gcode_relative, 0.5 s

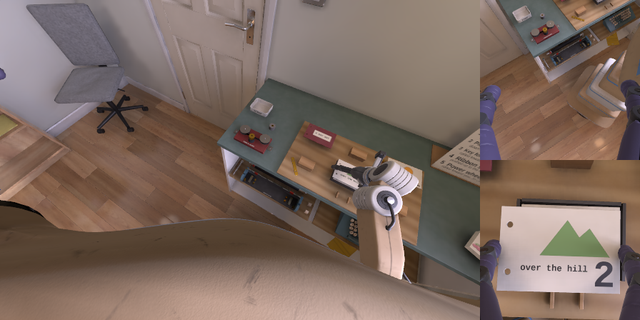R 382 -379 73, 43 -18 -89, -39 -92 -1, 125, tips 0 -71 147, 0 71 147. L 175 328 524, 40 -51 -76, -80 -60 -2, 126, tips 0 75 146, 0 -74 147. Base. Head 8 62. Camera 76 11 669, 46 7 -88, 15 -99 0

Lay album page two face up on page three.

T1 G91 G1 X6.4 Y-15.7 Z-4.5 A-0.1 B0.6 C-0.5 S110.7
